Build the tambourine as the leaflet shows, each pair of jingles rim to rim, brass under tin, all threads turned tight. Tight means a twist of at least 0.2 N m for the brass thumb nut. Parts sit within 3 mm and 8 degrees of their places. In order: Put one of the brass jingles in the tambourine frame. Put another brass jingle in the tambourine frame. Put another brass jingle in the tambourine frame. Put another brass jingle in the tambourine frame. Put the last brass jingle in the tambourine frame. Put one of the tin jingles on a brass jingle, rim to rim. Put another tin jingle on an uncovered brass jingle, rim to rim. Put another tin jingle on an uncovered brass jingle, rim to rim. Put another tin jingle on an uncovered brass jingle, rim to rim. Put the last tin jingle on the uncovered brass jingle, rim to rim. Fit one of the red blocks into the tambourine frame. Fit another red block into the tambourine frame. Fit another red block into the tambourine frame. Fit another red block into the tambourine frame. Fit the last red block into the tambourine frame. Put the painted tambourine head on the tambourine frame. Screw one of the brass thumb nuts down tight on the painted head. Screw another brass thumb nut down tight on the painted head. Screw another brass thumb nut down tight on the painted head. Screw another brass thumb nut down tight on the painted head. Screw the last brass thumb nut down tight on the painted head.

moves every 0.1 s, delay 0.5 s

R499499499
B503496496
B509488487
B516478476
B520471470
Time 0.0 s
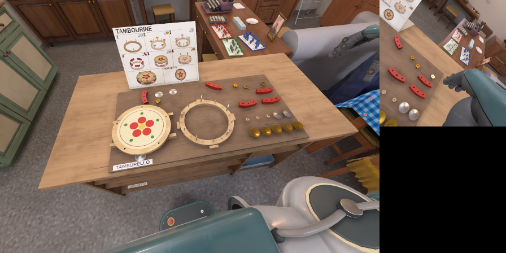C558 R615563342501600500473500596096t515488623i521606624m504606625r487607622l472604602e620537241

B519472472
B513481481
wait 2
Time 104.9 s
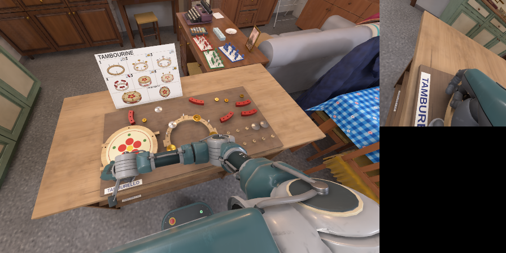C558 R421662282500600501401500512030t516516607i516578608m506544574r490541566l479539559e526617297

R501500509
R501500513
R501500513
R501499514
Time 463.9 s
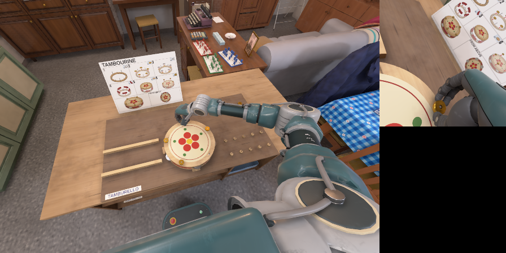C558 R488661359501600501424500565016t515532623i524562625m506563624r490543556l478542551e577590307

hold
R499500498500502500500
hold
hold
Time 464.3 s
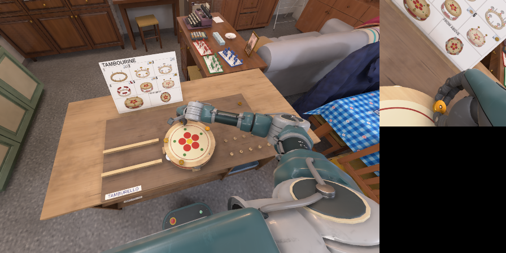C558 R488661359500600501463499593016t514532623i524562625m506563625r490543556l478542551e573599304

R499500498500505500500
R499500498500513500500t505520493i497487495m499490495e492504501
R499500498500523500500
R499500499500529499500
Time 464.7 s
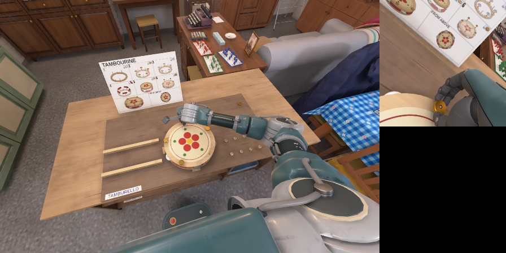C558 R488661359501600501471499596016t514532623i524562625m506563625r490543556l478542551e572600303

R500500499500528499500
R500500499500522500500
R500500498500513500500
Rt508520493
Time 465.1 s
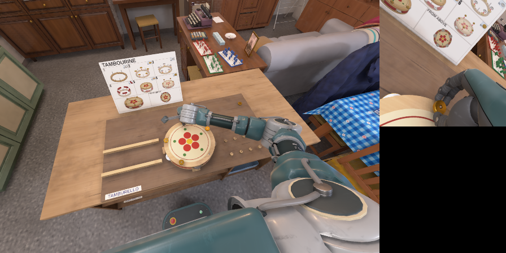C558 R488661359500600501478499598016t514532623i524562625m506563625r490543556l478542551e570601303

hold
hold
R500500498500506499500
R500500498500513500500
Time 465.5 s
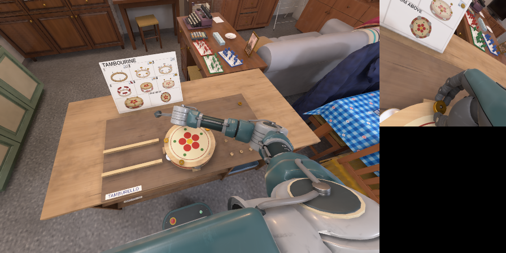C558 R488661359500600501513499599016t513532623i524562625m506563624r490543556l478542551e563606303

R500500498500523500500e479507501
R500500498500529500500
R499500499500528499500
R499500499500522499500
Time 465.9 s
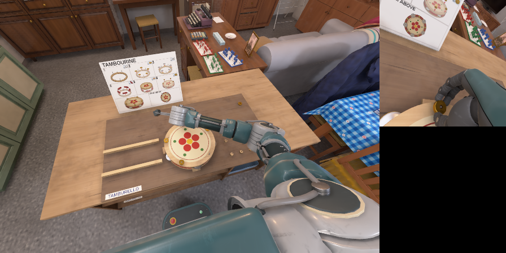C558 R488661359501600501518499598016t513532623i524563625m506563624r490543556l478542551e561607303

R500500499500513500500t511520493
hold
hold
hold
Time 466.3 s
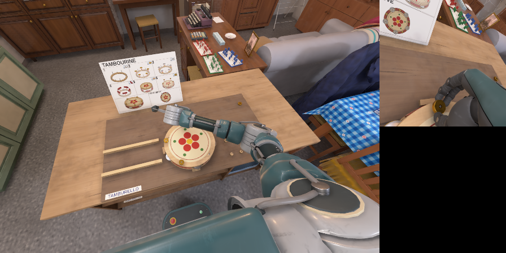C558 R488661359500600501543499590016t513532623i524563625m506562624r490543556l478542551e554609303

R499500499500501499500t506511497i498493498m500495498
Rt499500500i500499500m500500501
Rt500499500i500501500m500501500
Rt501499500i500502500m500502500
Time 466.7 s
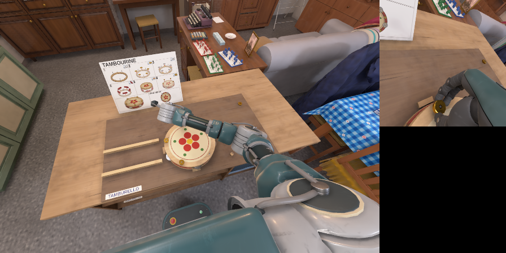C558 R488661359500600501560499580016t511532623i524562625m506563624r490543556l478542551e549611303

Rt501498500i500502500m500502500
R499498499t501498500i500503500m500503500
R499492499t502494500i500505500m500505500r500499504l501499503
R502485500t503495501m500504501r500499505l501498505
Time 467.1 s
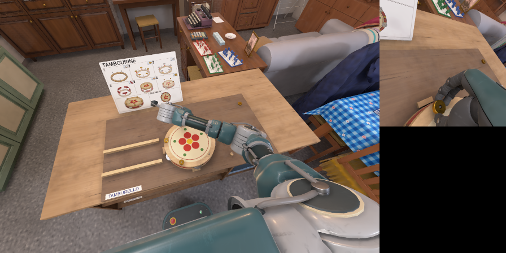C558 R488661359501600501560499580018t510530623i524563625m506563624r490543556l478542551e548611303

R515481507500498500500t503496501m500503501r501497505l500499503
R532483514500496500500i500501500r500499505l501498503e532486505
R549489523500492500500r500499505l501498503e547482502
R558495527500488500500r500501503e553480497
R561497529500486500500r500500502l500500502e553479492
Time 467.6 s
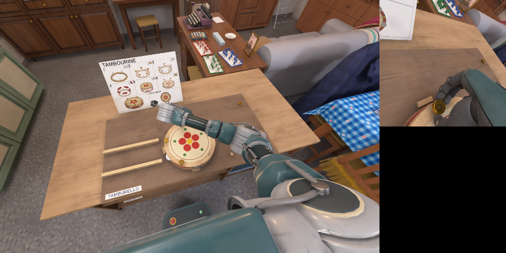C558 R488660359501600501561499580028t512526624i524568625m506568624r490542558l478541552e549611303

R561498528500486500500e550478490
R561498528500487500500e545477489
R561499529500487500500r500500501l500501501e540477488
R561499529501486500500e535477488
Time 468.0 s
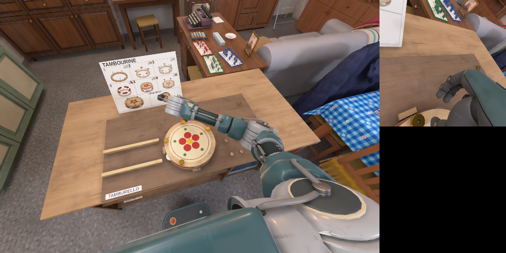C558 R502654366501600501554499584032t514523624i524570625m506570625r490540564l479538557e565604304

R561499529501486501500e530478489
R562498528501486501500
R562498529500487500500
R561499528500487500500
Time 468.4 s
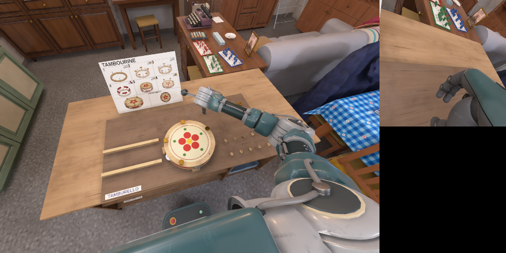C558 R526654378502600500537499593032t514523624i524570625m506570625r490540565l479539558e582595300

R559501528501486500500
R555509525501486500500
R546518521501487500500
R527523513501490500500
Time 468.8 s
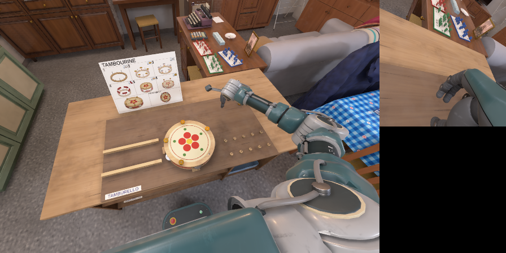C558 R551654390501600500518500598032t514523624i524570625m506570625r490540566l478539559e592587297

R510522505501493499500
R499514499
hold
R499500497500500500500
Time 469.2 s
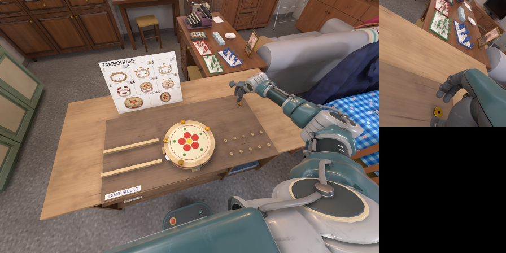C558 R572656400501600500502500600032t514523624i524570625m506570625r490540566l478539559e592585298

hold
hold
hold
hold
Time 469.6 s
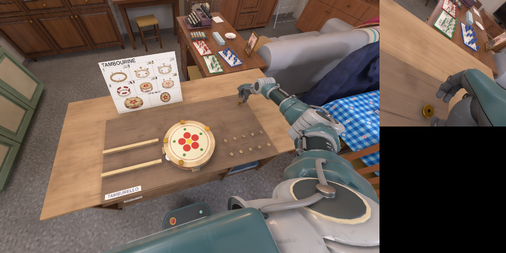C558 R579664403501600500492500600032t514523624i524570625m506570625r490540566l478539559e587588301

R498498498
R498497499
hold
hold
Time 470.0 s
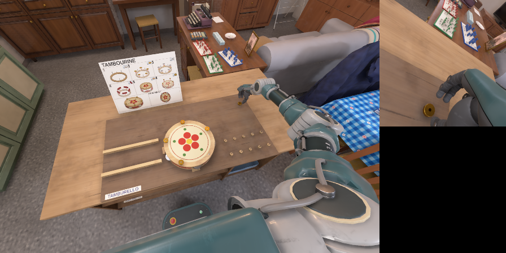C558 R579664403501600500492500600032t514523624i524570625m506570625r490540566l478539559e587589301

hold
R498506498
R497513497
R497518497
R498518498
R499515498
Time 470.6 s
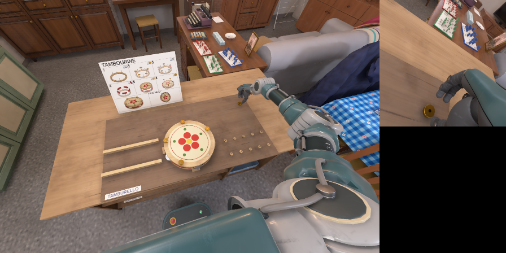C558 R579664403501600500492500600032t514523624i524570625m506570625r490540566l478539559e586588301

R499510498
R499504498
hold
hold
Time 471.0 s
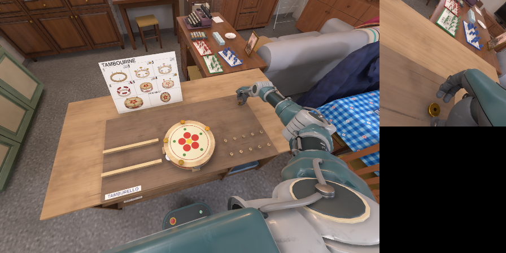C558 R578669403501600500491500600032t514523624i524570625m506570625r490540566l478539559e584591302

hold
Rt501505500i500496500m500495500
R499498498
Rt500505500i499495500m500495500
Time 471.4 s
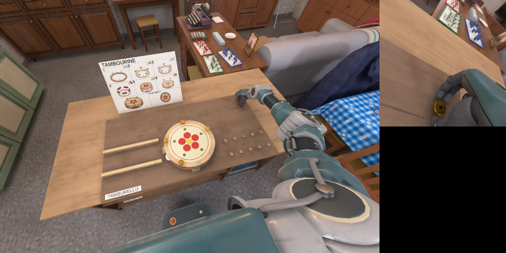C558 R578674403501600500491500600032t514523624i524570625m506570625r490540566l478539559e580593303

Rt500505500i499495500m500495500
Ri500495500
Rt501512497i499495499m500495498r500500499l500500499
R499494498t503525490i498490496m500489494r500500497l500500497
R499488497500499500500t503527489i498489496m499488494l501500497
R499478497500494500500t501517494i499493497m499491496r500500497
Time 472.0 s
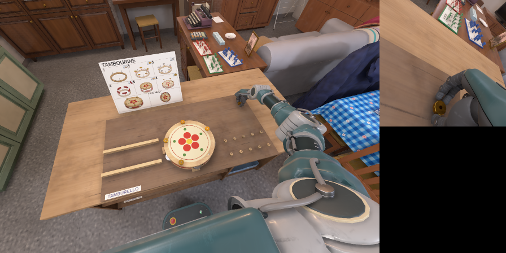C558 R578674403501600500491500600022t515528624i524565625m506565625r490540566l478539559e580593303

R498470496500487500500t500513496i499493498m500492497r500500497l501501498e513487498
R494459491500474500500t501515495m500491496l501501498e517484496
R488455481500462500500r500500497l500500498e520484492
R478465466500454501500t501517494i499492497l500500498
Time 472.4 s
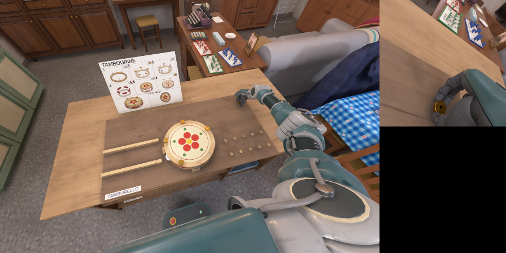C558 R578673403501600500491500600017t516531624i523563625m506563625r490540565l478539558e580593303

R470482453500453501500t501519493i499491497m500490496r500501497l500500498
R465495445500453501500t501521492i499490496m500489495l500501498
R465498444500453500500t501524491i498488496m500487495r500501498
R465500444499453500500r500501498l500501499
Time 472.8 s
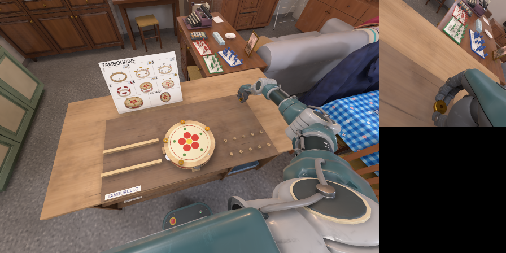C558 R578663402502600500474501597017t516531624i523563625m506564625r490540561l479540555e587588301

R465500445499453501500m500486495l500501499e503500496
R465500444499453501500r499501499
R465499444499453500500t502523492i499490497m499487495r499501499
R464500444499453500500t502521492i499491497
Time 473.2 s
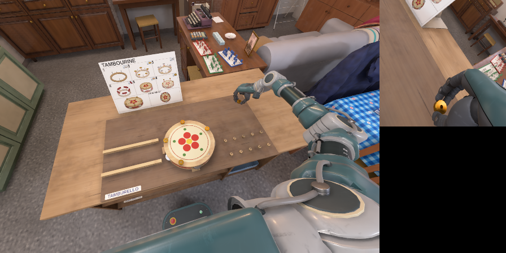C558 R568654387502600501422501563016t516532624i524562625m506564625r490541558l479540552e595585294

R465500445498453500500t502520493m499488495
R464501444498453500500t502518494i499492498m500489495
R464500445499453500500i499493498
R464500444499453500500t501517495e487507510
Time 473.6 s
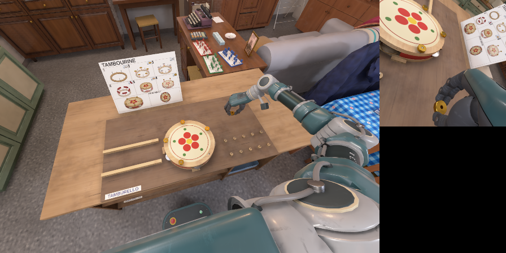C558 R555654365501600502400501504016t515532624i523562625m507563625r490542556l478542551e598585291

R465500445499453500500t501516495m499490496
R467500448499453500500m499491496
R470501453499456500500i499494498
R477503465499466500500
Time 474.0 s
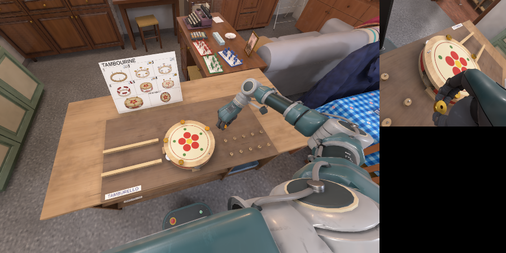C558 R541654344501600501417502444016t515531624i524562625m506563625r490543556l478542551e597587291

R485505477499477499500
R492504489500489499500
R497501496500496500500t500512497i499496499m500493497
R499500498
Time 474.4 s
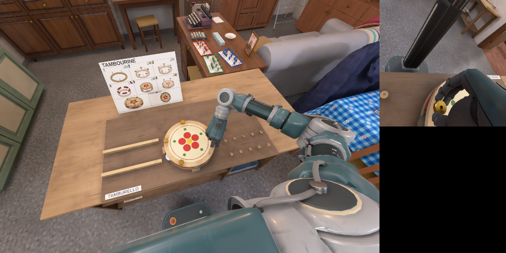C558 R528654323500600501468501405017t515531624i524562625m506563625r490543556l478542551e591591295

hold
hold
R499499499
hold
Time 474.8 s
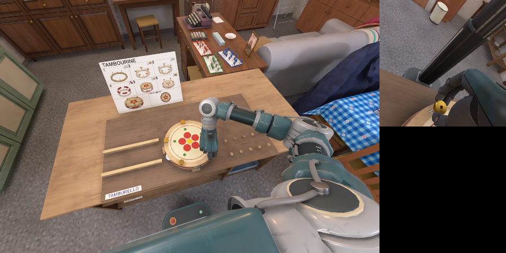C558 R521656313501600501503501400017t515531624i524562625m506563625r490543556l478542551e585595298

R500500500
hold
Rt501511497
hold
Rm500494498
hold
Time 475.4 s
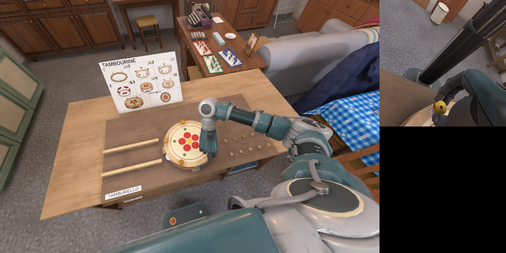C558 R521656313500600501503501400017t515531624i523562625m506563625r490543556l478542551e585595298

R500501499
R500503500t500511497
R500505500
R499505499
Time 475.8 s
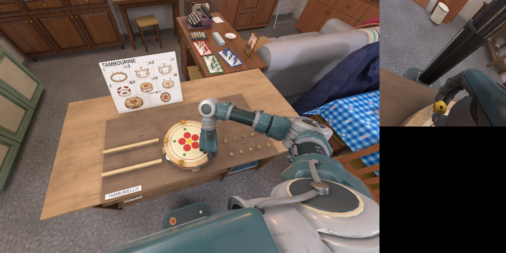C558 R521656313500600501503501400017t515530624i523562625m506563625r490543556l478542551e585595298

R499506499
R499506499
R499506499
R499506498
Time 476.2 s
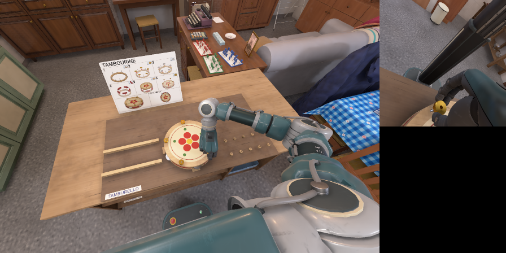C558 R522657313500600501503501400017t515530624i523562625m506564625r490543556l478542551e585595298

R500504498
hold
Rt501513496m500493497
R499500498t501515496m499492497
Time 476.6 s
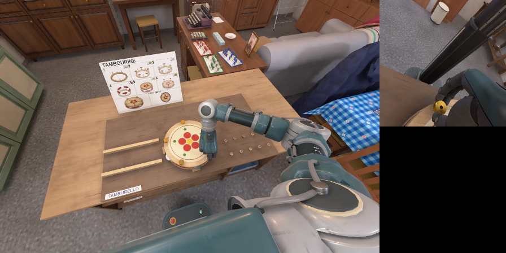C558 R522659313501600501503501400017t515530624i523562625m506564625r490543556l478542551e584596298

Rt501516495i499495499
R499499498500501500500
R499499499500506500500t501515496i500496499m500493497
R499499499500513500500t501513496
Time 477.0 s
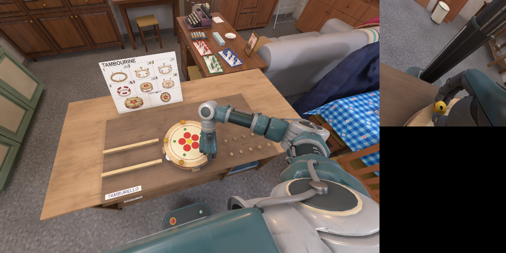C558 R522661313500600501503501400017t515530624i523562625m506563625r489543556l478542551e584597298

R500499499501524500500t501512496i500497498m500494497
R500499498501535500500t501507498i499499499m500496498
R500499498500548500500
R499498498500556500500t501512497i499497500m500494498e536483471
R499498498501561500500t502518494i499494498m500491496
R499498498501562500500t503521493i499492498m500489496
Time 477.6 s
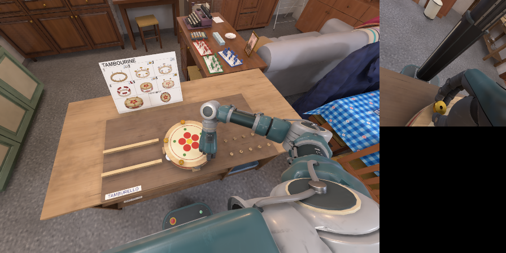C558 R522661313501600501486501401017t515530624i524562625m506563625r489543556l478542551e587596295

R499498499501559501500t503519494i499493498
R499497499501555501500
R499498499501549501500t503517495e519483475
R500498500501543500500t502516495m499489496
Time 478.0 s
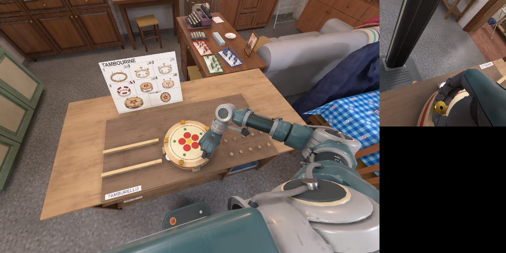C558 R522661313501600501432501427018t514530624i523562625m506563625r489543556l478542551e596593288

R501498500501539500500t502514496i499494498m499490496e509499478
R501499499501539500500t501512496i499495498m499492496
R501499499501540500500t501511497m500492497
R500499499501542500500t500510497e494532464
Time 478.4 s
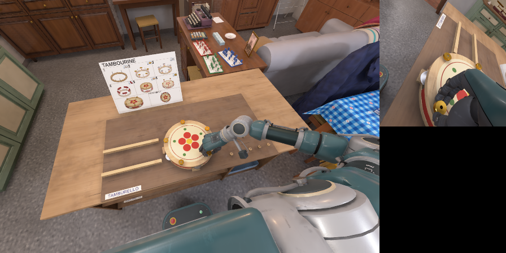C558 R522661313501600501400501504017t515531624i523562625m507564625r489543556l478542551e609582275

R499499499501546499500t501512496i499493498m500490496
R499499499501554499500t501513496m499489496
R498499499501560499500t501514496
R498499499501563499500i499493498
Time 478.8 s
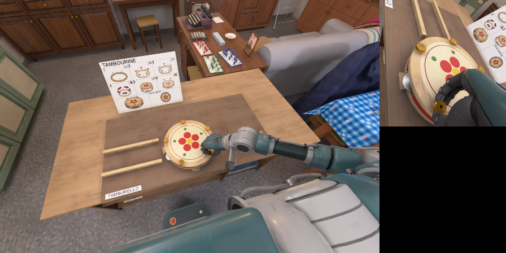C558 R522661313501600500413500549017t516532624i524563625m506564625r489543556l478542551e612583268

R498499500500563499500
R499499500500563499500e411554479
R499500500500557498500t500513496i499494498m500491496
R499500500500546498500
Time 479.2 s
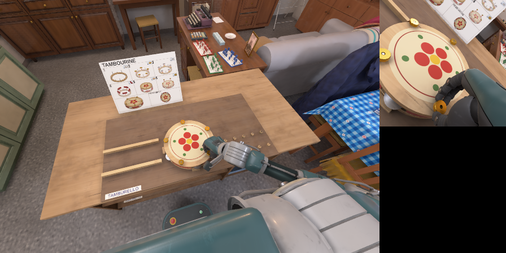C558 R521661313500600500472500596017t516532624i524563625m506564625r489543556l478542551e599609246

R500500499500531499500t500512497i499495499
R500500499500516499500
Rt500511497i499496499m500493497
Rm500493497
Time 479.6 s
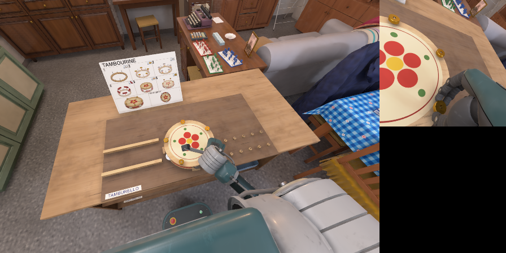C558 R521660313500600501545500589017t516531624i524562625m506563625r489543556l478542551e575627236

Rt500508498i500499500m500495498
Rt500507498
R500501498500499500500t500503499m500498499
R500501498500498500500t500499500i499500500m499500500
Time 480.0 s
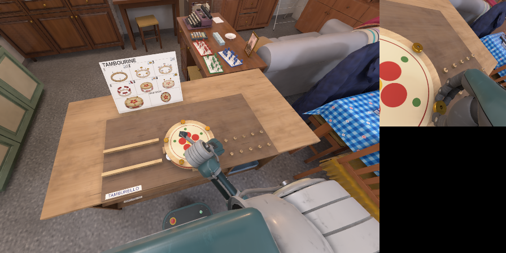C558 R522661313501600501574499567017t515530624i524562625m506563625r489543556l478542551e556634235

R500501498500493500500t500499500i500501500m500501500
R499501498500487500500t500498500i500502500m500502500e521494500
R500500498500476500500t500498500i500502500m500502500
R500500498500465500500t500495500i500504500m500505500r500500501l500500501
R500499498500452500500t500496500i500504500m500503500r500499504l500498504e570469506
R500499499500444500500t500498500l500499503
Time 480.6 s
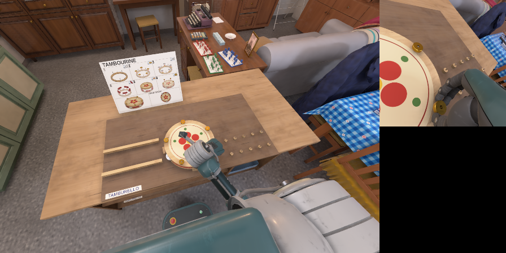C558 R522661313501600501573499568019t515529624i524563625m506564625r489543556l478542551e556634235

R500498500500439501500r500498506l501498505e585439531
R500498501500438501500r500500504l500500503
R498497501500438501500r500501503l500500503
R497498502499439501500r500500502l500500502
